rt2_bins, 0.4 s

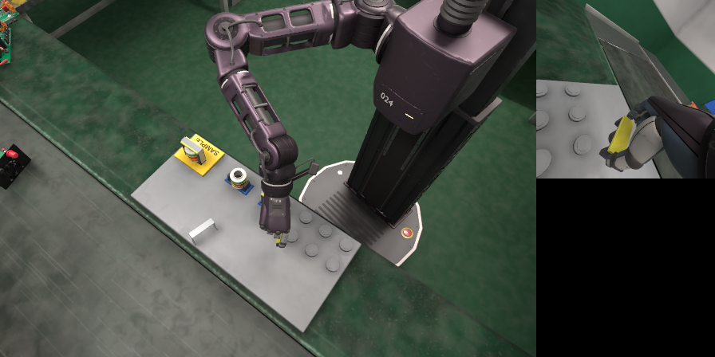R 466 5 850, 0 0 -100, 66 75 0, 37, tips 12 5 105, 13 72 106, 5 38 53, -8 35 48, -18 34 43. Base. Camera 675 207 1617, -31 -37 -87, -76 65 0

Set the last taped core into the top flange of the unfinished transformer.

0 120 67 139 127 129 212 187 128 128 128 128 128 128 128 128 128 127 129 127 128 129 128 128 128 128
